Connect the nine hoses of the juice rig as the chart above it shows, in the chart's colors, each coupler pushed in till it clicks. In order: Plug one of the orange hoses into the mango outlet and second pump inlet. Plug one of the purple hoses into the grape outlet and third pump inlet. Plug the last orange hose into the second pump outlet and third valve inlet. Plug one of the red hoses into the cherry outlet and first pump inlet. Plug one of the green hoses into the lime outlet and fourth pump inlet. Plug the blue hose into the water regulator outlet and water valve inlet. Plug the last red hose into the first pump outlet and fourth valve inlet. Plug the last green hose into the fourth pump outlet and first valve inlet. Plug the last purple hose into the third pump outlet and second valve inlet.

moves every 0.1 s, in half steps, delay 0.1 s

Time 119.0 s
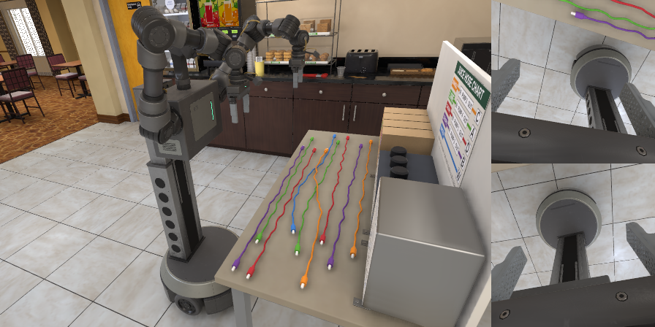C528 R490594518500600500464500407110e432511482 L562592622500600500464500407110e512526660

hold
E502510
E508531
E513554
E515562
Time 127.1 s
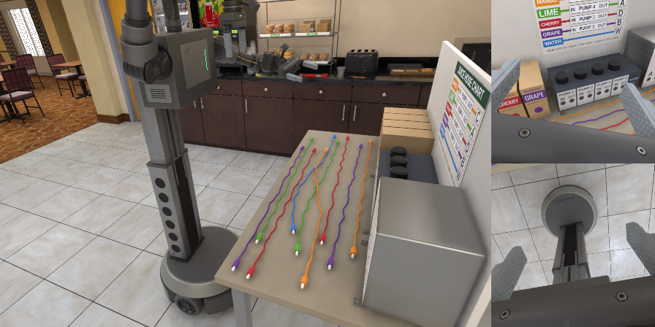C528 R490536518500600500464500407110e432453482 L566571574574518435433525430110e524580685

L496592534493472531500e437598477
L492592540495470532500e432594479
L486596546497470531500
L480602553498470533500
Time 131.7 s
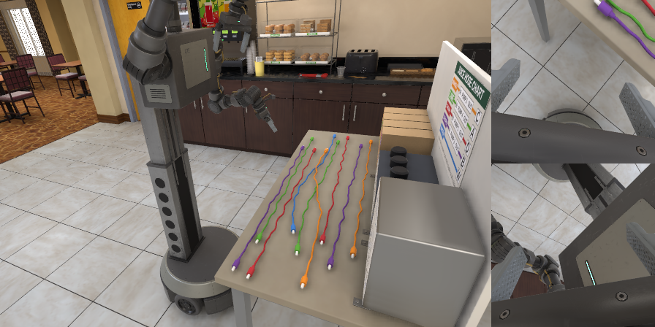C528 R481537549467592522415482450110e461469478 L531649625550587503507500400110e452624677

R470470546497540537500e554554490
R469464542496540540500e553560488
R471458535493538543500e552564491
R470454529491536549500e553568492
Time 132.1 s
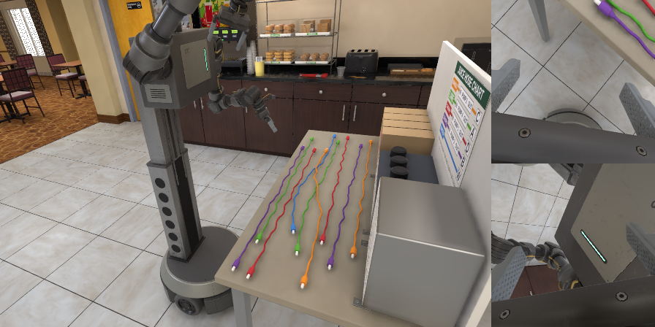C528 R476531559452582531412459474110e472479476 L531649625550587503507500400110e452624677

R473448523488536552500
R476442516487534554500
R481438505485532555500
R483436496482528558500
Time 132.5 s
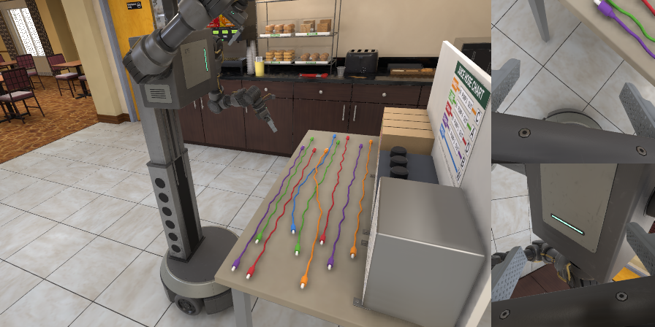C528 R470521564436566540428431499110e482493475 L531649625550587503507500400110e452624677

R490434485479524562500
R497436475480520564500e539602496
R508444465484514564500e536616493
R520462462495510560500e532636494
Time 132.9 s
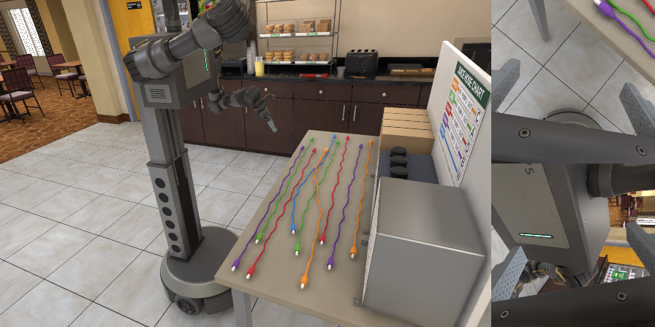C528 R468508561421542545463409520110e490510474 L530649625550587503507500400110e452624677

R531488469512506549500e525646497
R537514486533508535500e513656501
R539536506552512518500e501656504
R535550523569520508500e485662501
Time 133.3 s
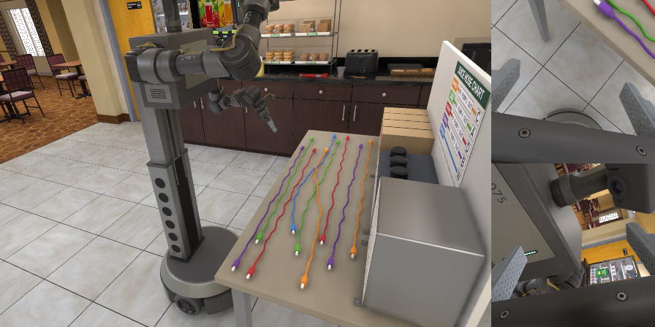C528 R474504555415511551497401515110e495537473 L531649625550587503507500400110e452624677

R532552533577528500500
R527548532581536499500
R524542529579542499500
R524534523576548503500e438646517
